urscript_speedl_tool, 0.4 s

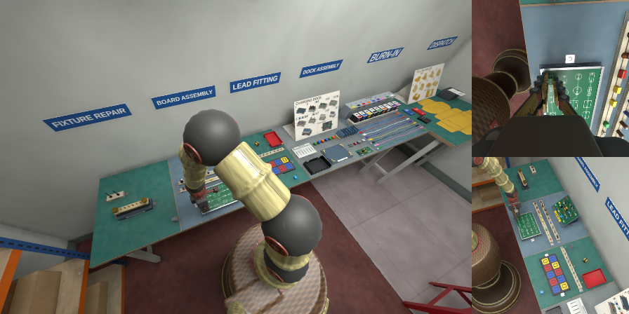R -169 886 328, 0 100 0, -38 0 93, 10. Base. Camera 1741, 0 79 61, 100 0 0

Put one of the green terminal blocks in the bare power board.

speedl(in_tool([-0.002, 0.001, 0.012, 0.00, 0.00, 0.00]), a=5)
rq_move(241)
set_base([0.000, 0.000, 0.000])
